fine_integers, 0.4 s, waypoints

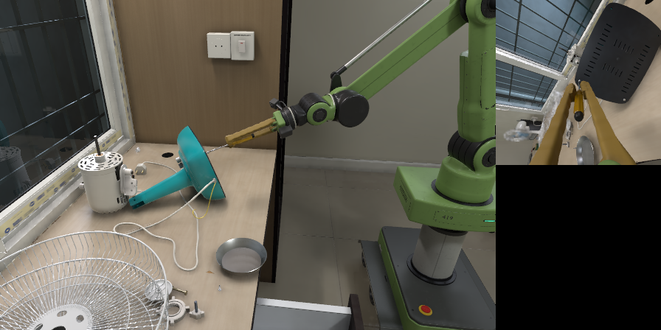R 343 -813 205, 30 -90 -31, -67 3 -74, 9. Camera 1252 -644 606, -88 -12 -46, -13 99 0
34349,-81311,20457,11490,-20959,17006,946

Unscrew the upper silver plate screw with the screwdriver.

34916,-81495,20496,16314,-13805,13271,7
